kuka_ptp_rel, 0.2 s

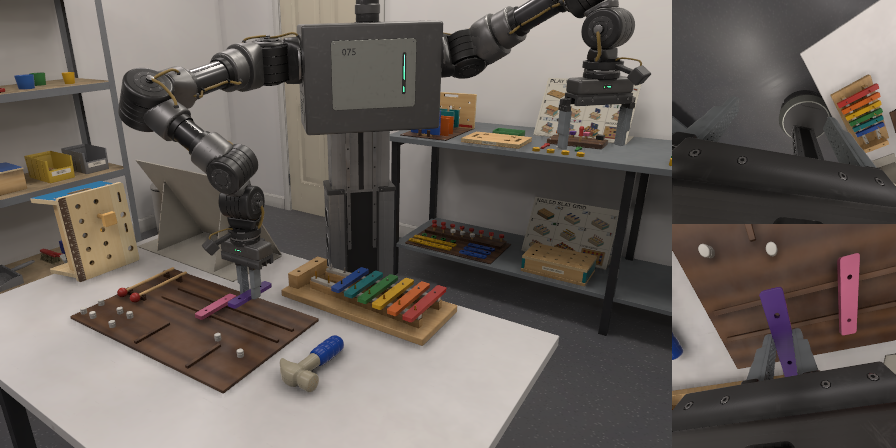R joints 84 47 -120 108 -57 -15 11, 431 -341 81, 1 0 -100, -68 -74 -1, 23. L joints 129 37 -130 97 -72 28 143, 536 353 401, 0 0 -100, 0 -100 0, 110. Torso joints 815. Base. Camera 1507 -284 643, -93 12 -36, 14 99 -3

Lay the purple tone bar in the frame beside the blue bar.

R: PTP_REL {A1 1.30, A2 -4.22, A3 0.33, A4 6.34, A5 -2.92, A6 -1.98, A7 10.55}
R: GRIP(0.0)
L: PTP_REL {A1 -0.07, A2 -0.07, A3 -0.02, A4 -0.13, A5 0.02, A6 0.02, A7 -0.05}
